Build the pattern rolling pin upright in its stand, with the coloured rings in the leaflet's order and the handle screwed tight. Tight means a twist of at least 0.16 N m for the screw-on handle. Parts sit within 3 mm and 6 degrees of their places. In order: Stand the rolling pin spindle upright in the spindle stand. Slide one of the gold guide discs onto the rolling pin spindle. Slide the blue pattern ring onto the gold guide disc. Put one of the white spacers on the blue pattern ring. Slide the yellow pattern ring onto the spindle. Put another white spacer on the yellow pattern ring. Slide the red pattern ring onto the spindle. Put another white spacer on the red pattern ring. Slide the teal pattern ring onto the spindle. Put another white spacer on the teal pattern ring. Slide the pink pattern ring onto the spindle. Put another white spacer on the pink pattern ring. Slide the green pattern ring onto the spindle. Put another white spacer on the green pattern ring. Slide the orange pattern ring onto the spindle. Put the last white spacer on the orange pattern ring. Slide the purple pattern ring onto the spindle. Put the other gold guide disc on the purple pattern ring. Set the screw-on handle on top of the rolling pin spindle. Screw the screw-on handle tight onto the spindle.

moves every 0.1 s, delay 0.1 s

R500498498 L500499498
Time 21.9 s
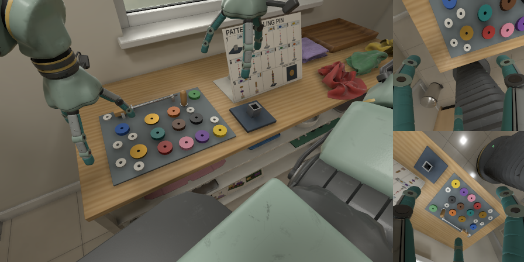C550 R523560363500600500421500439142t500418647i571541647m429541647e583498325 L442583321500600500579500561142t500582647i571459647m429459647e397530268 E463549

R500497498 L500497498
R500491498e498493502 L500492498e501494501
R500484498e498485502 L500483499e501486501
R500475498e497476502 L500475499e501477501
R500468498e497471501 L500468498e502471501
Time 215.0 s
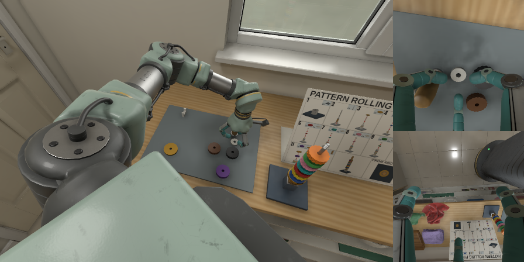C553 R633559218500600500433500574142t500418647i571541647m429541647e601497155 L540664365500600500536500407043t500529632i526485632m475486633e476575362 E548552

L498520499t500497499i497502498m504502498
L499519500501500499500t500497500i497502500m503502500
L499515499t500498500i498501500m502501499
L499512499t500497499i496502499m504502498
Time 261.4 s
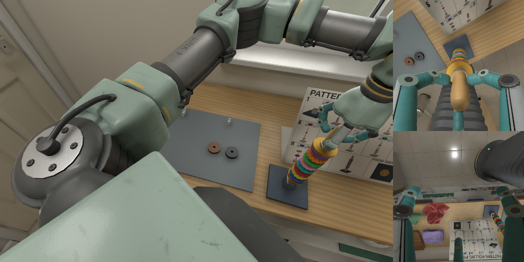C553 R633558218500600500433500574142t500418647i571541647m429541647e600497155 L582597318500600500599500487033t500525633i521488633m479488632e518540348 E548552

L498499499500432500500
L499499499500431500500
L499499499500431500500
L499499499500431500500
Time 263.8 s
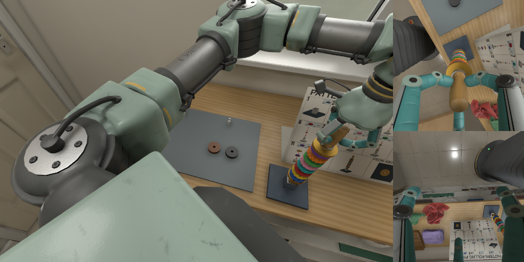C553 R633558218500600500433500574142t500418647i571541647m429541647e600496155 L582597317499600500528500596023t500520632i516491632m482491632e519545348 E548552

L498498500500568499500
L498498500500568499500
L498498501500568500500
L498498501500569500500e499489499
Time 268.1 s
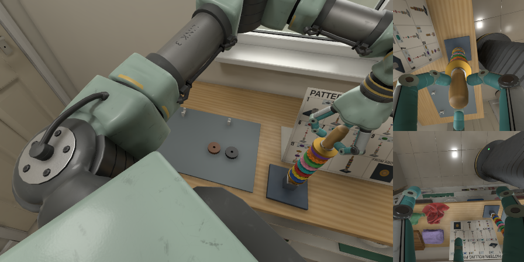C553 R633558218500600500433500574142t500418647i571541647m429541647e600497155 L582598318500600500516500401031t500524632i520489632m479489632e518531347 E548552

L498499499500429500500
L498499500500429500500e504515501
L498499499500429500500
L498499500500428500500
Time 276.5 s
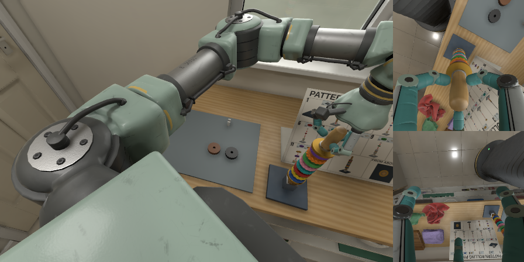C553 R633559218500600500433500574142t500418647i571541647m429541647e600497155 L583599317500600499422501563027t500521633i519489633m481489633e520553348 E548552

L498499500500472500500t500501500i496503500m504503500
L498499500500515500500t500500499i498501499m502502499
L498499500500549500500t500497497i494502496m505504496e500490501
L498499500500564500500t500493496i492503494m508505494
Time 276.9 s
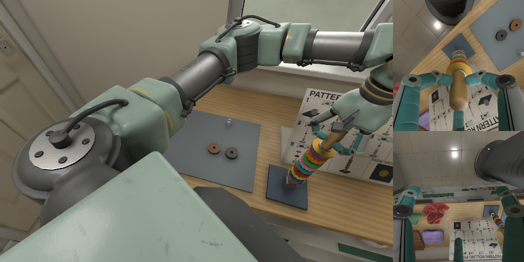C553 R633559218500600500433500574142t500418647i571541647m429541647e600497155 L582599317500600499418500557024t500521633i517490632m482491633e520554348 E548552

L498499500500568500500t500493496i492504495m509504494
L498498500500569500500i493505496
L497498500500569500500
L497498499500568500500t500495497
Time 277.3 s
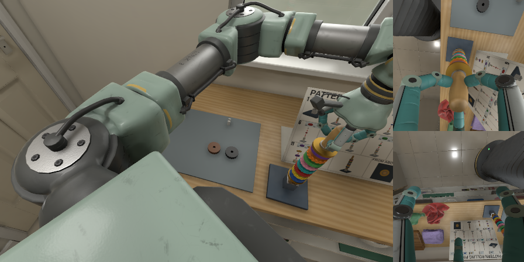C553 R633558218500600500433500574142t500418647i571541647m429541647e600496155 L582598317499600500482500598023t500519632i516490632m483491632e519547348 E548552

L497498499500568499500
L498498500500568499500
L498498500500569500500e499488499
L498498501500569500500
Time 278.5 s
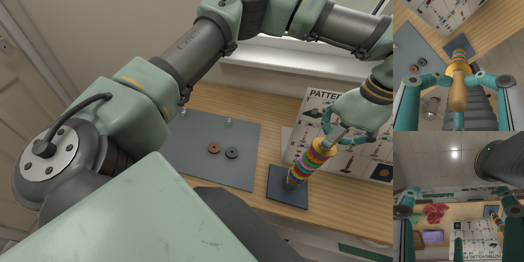C553 R633558218500600500433500574142t500418647i571541647m429541647e600497155 L582598318499600501588501453023t500520632i516490632m483491632e518535347 E548552

L498498500500569499500
L499498500500569499500e501495498
L499498500500569500500
L499498500500568500500
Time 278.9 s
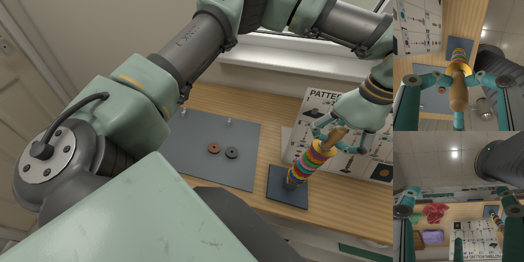C553 R633558218500600500433500574142t500418647i571541647m429541647e600497155 L582599318500600500519500402023t500520632i517491632m483491632e518531346 E548552

L499498500500568500500
L499498500500568500500
L498498500500569500500
L498498500500569500500
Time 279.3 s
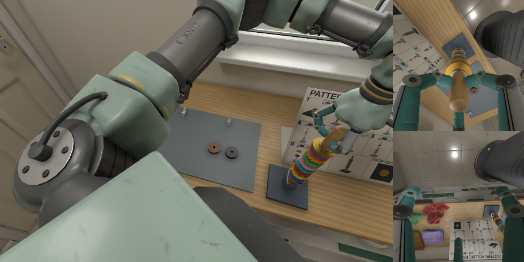C553 R633558218500600500433500574142t500418647i571541647m429541647e600497155 L582599317500600500445500416023t500520632i517491632m483491632e518529345 E548552

L498498500500569500500
L499498500500565500500
L499498500500547500500
L498498500500526500500
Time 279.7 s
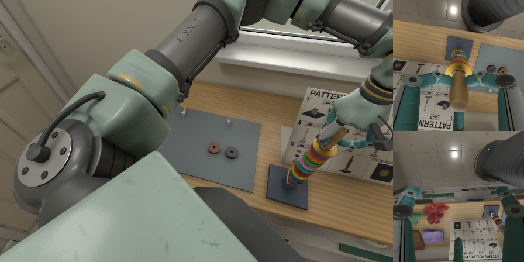C553 R633558218500600500433500574142t500418647i571541647m429541647e600497155 L583599317500600500405500468023t500520632i517491632m483491632e518527345 E548552

Lt500497499i497503498m505502497
hold
hold
hold
L498498500500493500500t500498499i498502499m503501498
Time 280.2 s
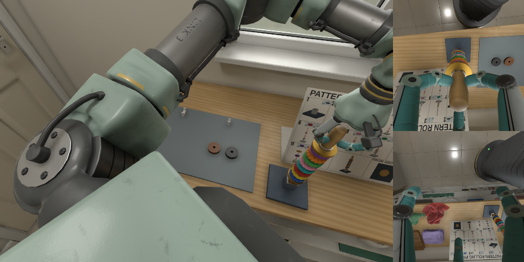C553 R633558218500600500433500574142t500418647i571541647m429541647e600497155 L582599317500600500402500482024t500520632i517491632m483491632e518526345 E548552

L499498500500483500500t500500499i499500500m500501500
L498498500500465500500t500502500i501499500m499499500
L498499500500450499500t500503500i502498500m497499500
L498499500500439499500t500503500i503498500e501511503
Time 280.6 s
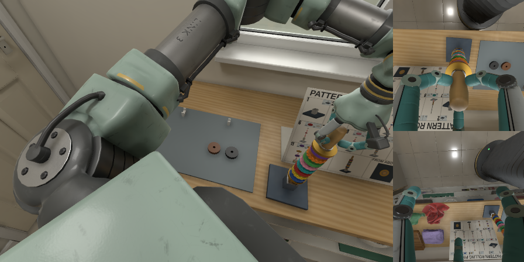C553 R633558218500600500433500574142t500418647i571541647m429541647e600497155 L583598317500600500408500460026t500522632i518490632m482490632e518527345 E548552

L498499501500434500500
L497499501500432500500
L497499501500432500500
L497499500500432500500m499499500
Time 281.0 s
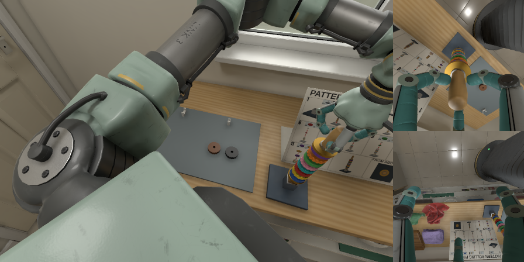C553 R633558218500600500433500574142t500418647i571541647m429541647e600497155 L582598318500600500460500408031t500524632i521489632m480489632e518530346 E548552

L498499500500432500500i500499500
L498499500500432500500
L498499500500432500500
L497499500500432500500
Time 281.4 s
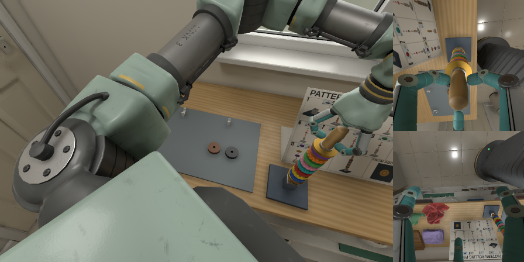C553 R633558218500600500433500574142t500418647i571541647m429541647e600497155 L582598318500600500535500406033t500524632i521488632m479488632e518532347 E548552

L497499499500432500500
L498499499501432500500
L498499499501432500500e503514501
L498499499500432500500
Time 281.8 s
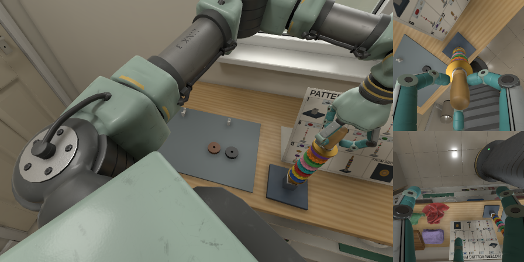C553 R633558218500600500433500574142t500418647i571541647m429541647e600497155 L582598318499600500591501458033t500524632i521488632m479488632e518535347 E548552

L498499499500432500500
L498499499500432500500
L499498499500433500500
L499499499500433500500
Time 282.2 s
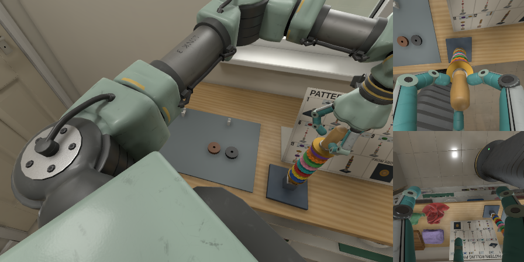C553 R633558218500600500433500574142t500418647i571541647m429541647e600497155 L582599317499600500594501533033t500524632i521488632m479488632e518540348 E548552

L499498499500432500500
L499499500500432500500
L499499500501432500500
L499499500501432500500e502518500
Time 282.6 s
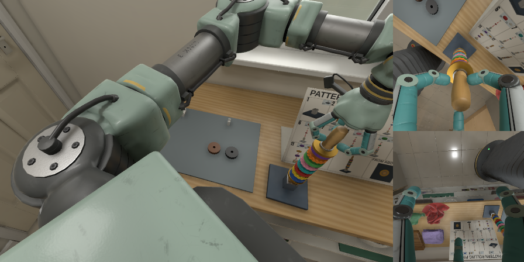C553 R633558218500600500433500574142t500418647i571541647m429541647e600497155 L582598317500600499544501590033t500524632i521488632m479488632e519544348 E548552

L499499500500432500500
L499499500500432500500
L499499500500432500500t500496500i497502500m503502500
L498499500500432500500t500495500i496502500m504502500
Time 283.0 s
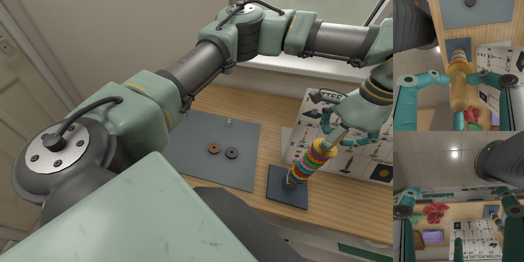C553 R633559218500600500433500574142t500418647i571541647m429541647e600497155 L582599317500600500469500595033t500524632i521488632m479488632e520550348 E548552

L499499500500436500500t500495500i496502500
L498499500500454500500t500496500i496502500m504502500
L498499500500475500500t500499499i496503498m504503498
Lt500492494i487508490m513509490
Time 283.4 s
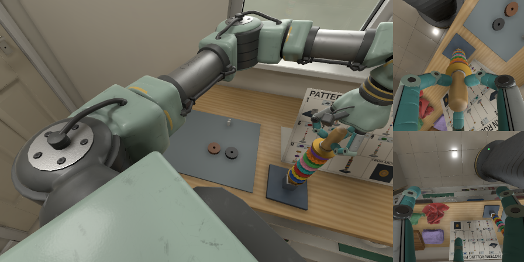C553 R633559218500600500433500574142t500418647i571541647m429541647e600497155 L582599317500600499417500556025t500520633i518490633m482489633e520554348 E548552

Lt500485489i479512482m521513482
Lt500487491i482509486m518511486
Lt500489493i484507489m516510489
L498497500500512499500
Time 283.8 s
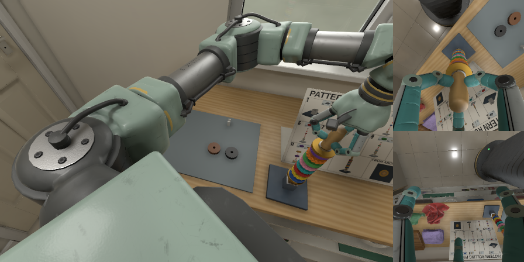C553 R633559218500600500433500574142t500418647i571541647m429541647e600497155 L582599317500600499415500553022t500519631i517492631m483490631e520554348 E548552

L498498500500533499500
L498498500500552499500m516510488
L498498499500564500500
L498498499500568500500
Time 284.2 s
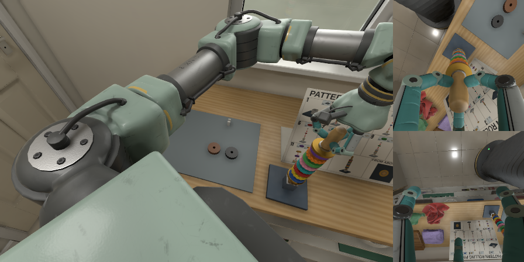C553 R633559218500600500433500574142t500418647i571541647m429541647e600497155 L582599317500600500440501580022t500519631i516491631m483491632e519550348 E548552

L498498500500569500500t500488492i483509487m519511486e500485499
L497498500500569499500t500486490i481510484m521512483
L497498500499569499500t500484489i479511482m523513481
L497498500499569500500
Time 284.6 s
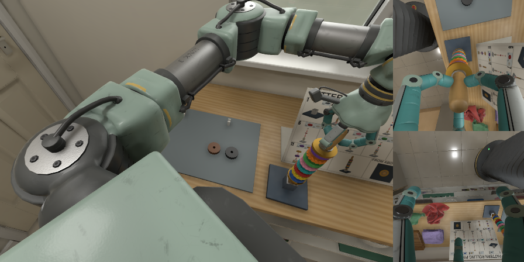C553 R633558218500600500433500574142t500418647i571541647m429541647e600497155 L582599317500600500514500599022t500519631i516491631m482491632e518545348 E548552

L497498500500569500500
L498498500500569500500
L498498500500570499500
L498498500499570500500
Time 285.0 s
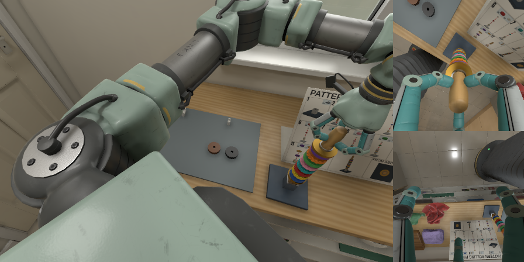C553 R633558218500600500433500574142t500418647i571541647m429541647e600496155 L582599317500600499580501560022t500519631i516491631m482491632e518539348 E548552

L497498501499570500500e501492498
L498498501500569500500
L498498501500569499500
L498498500500569499500
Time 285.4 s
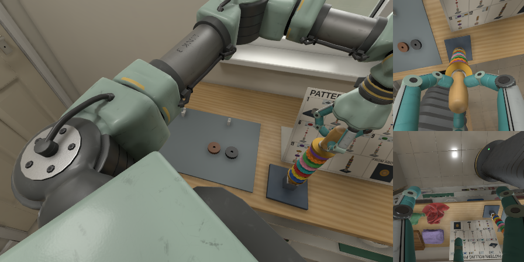C553 R633558218500600500433500574142t500418647i571541647m429541647e600496155 L582599317499600499599501485022t500519631i516491631m482491632e518536347 E548552

L498498500499569500500
L498498500500562500500
L498498500500550500500
L499498500500538500500
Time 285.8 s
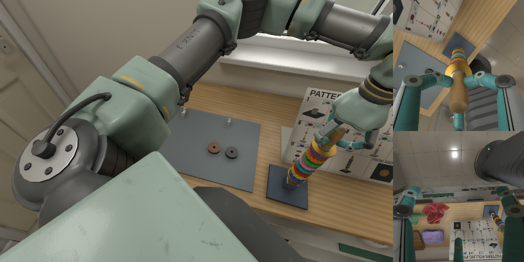C553 R633558218500600500433500574142t500418647i571541647m429541647e600497155 L582599317499600499568500426022t500519631i516491631m482491632e518534347 E548552

L498498500500531500500t500488492i483509487m520511484
L499498501500528500500t500490493i485508490m517510487
L498498501500528500500
L498498500500528500500
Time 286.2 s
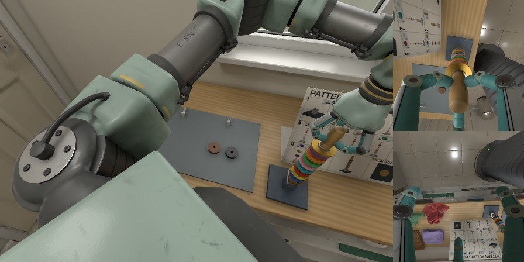C553 R633558218500600500433500574142t500418647i571541647m429541647e600497155 L582599318499600500533500406022t500519631i516491631m482491632e518532346 E548552

L498498500500528500500
L498498500499528500500
L499498500499527500500t500488493i485509489m519509486
L499498500500527500500t500486491i483510487m521510483
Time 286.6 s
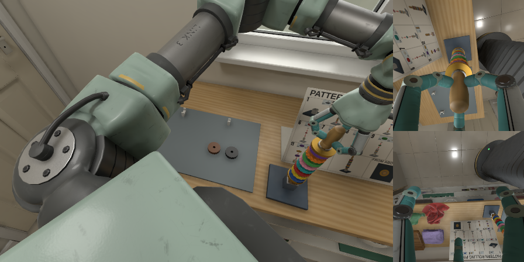C553 R633558218500600500433500574142t500418647i571541647m429541647e600497155 L582599318499600500497500400022t500519632i515490631m481492632e518530346 E548552

L498498500500528499500t500485490i482512485m524510481
L498498500500525499500t500484489i481513483m525511479
L498498500500520500500
L498499500500499500500i482514484m526510479
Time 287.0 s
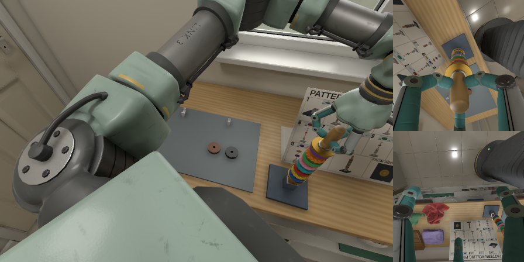C553 R633558218500600500433500574142t500418647i571541647m429541647e600497155 L582599318500600500469500405022t500519632i514490631m481493632e518529346 E548552

hold
hold
hold
hold
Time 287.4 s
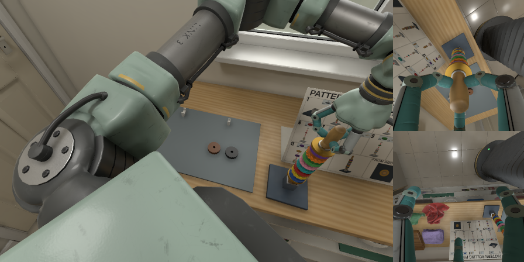C553 R633558218500600500433500574142t500418647i571541647m429541647e600496155 L582599318499600500472500404022t500519632i515490631m482492632e518529346 E548552

Lt500485490i483513485m523510482
Lt500493496i491506494m512505493
Lt500501500i499500500m500500501
Lt500502500i501499500m499499500
Lt500503500i503499500m498498500
Lt500504500i503498500m497498500
Lt500507500i508496500m495496500
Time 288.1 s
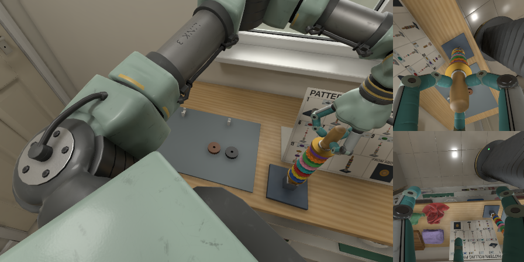C553 R633558218500600500433500574142t500418647i571541647m429541647e600497155 L582599318499600500472500404028t500523632i517489632m479491632e518529346 E548552

Lt500505500m496496500
Li505498501
Lt500501501m500498500
Lm500499500
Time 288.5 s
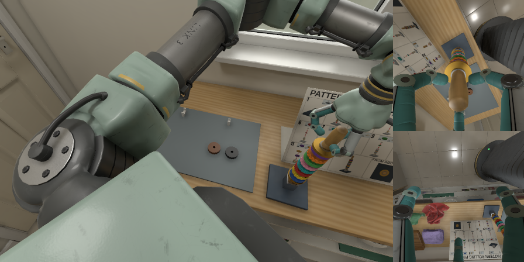C553 R633558218500600500433500574142t500418647i571541647m429541647e600497155 L582599318499600500472500404040t500528633i524485633m476486632e518529346 E548552

hold
L498498500t500501500i501500500m499499500
L498494500t500505501i504498501m496497501
L498487500
L498474500
L498461500
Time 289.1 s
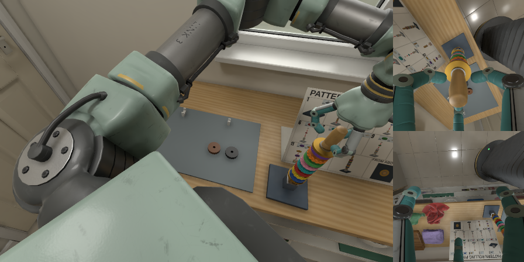C553 R633558218500600500433500574142t500418647i571541647m429541647e600497155 L582596318499600500472500404049t500533634i527484634m472484633e518527345 E548552

L495452499i501500500
L491449497
L478456493
L463467487
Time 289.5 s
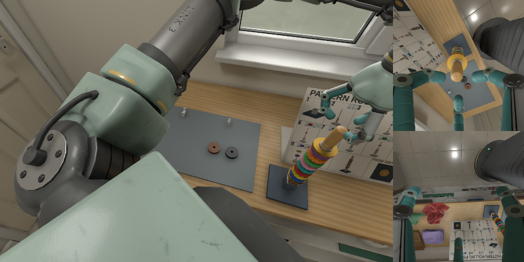C553 R633558218500600500433500574142t500418647i571541647m429541647e600497155 L580580317500600500472500404050t500533634i528484634m472484633e515518344 E548552

L450479483
L444486481
L451490484
L463493487
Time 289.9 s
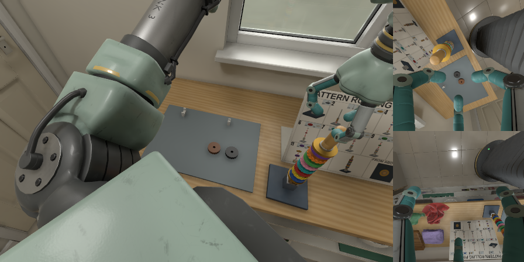C553 R633558218500600500433500574142t500418647i571541647m429541647e600497155 L564575311500600500472500404050t500533634i528484634m472484633e504513348 E548552

L478496492
hold
hold
hold
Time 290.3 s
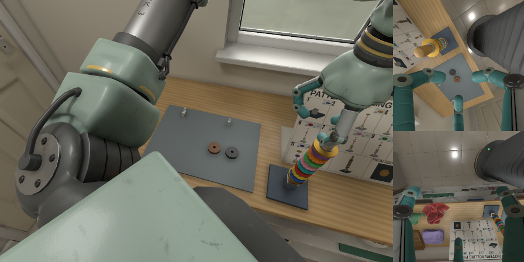C553 R634558218500600500433500574142t500418647i571541647m429541647e600497155 L559574309500600500472500404050t500533634i528484634m472484633e501512349 E548552

hold
hold
hold
hold
